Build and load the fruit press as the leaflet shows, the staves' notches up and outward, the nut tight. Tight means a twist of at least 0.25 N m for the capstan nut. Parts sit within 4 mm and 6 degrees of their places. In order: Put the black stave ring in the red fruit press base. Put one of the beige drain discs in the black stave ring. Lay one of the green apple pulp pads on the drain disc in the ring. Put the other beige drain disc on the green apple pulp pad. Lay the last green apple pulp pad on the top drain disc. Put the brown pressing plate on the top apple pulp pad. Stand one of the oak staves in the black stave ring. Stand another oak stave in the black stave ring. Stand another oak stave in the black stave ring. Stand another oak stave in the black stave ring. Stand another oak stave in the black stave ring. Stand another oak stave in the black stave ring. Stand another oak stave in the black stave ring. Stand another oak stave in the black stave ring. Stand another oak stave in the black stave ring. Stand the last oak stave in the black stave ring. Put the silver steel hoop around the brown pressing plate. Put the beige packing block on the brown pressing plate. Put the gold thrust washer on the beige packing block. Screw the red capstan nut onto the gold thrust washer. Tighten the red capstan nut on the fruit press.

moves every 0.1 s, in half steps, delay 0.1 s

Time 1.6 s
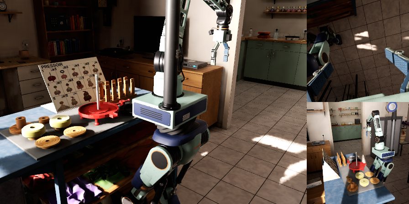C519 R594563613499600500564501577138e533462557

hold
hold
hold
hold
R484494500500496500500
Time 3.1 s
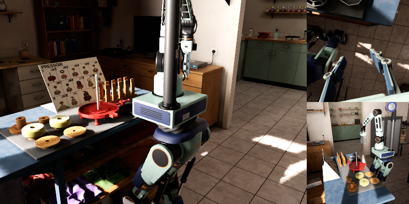C519 R544578615501600500522500597063e521458546

R381544504499468502500
R384544505501468502500
R384542505501468502500
R383542503501468502500
R384542505501470502500
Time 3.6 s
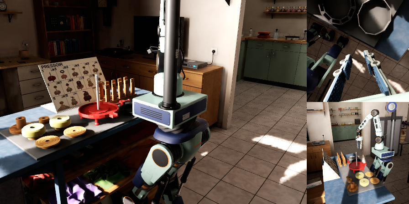C519 R512590616501600499491501600036e517459552

R384542505501470502500
R384542505501468502500
R382544506501468502500
R382544506501468504500
R387542504501470504500
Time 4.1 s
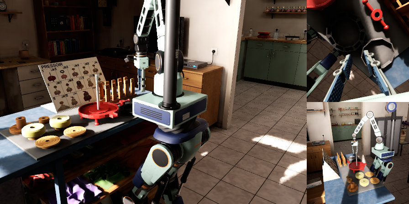C519 R480602617501600499462501593036e508464567

R400540505502474501500
R435540503502482501500
R469540502501492502500
R494524502
hold
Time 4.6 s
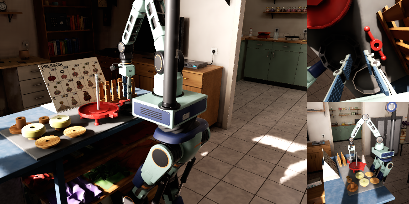C519 R462613617501600499447501585036e496472578

R500500500
hold
R501504502
R502520501
R502536501
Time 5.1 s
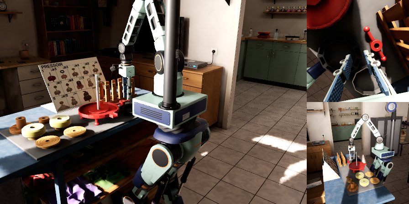C519 R462614618500600500447500585036e496472579

R500546500
R500546500
R500540500
R500530500
R503520495500498500470
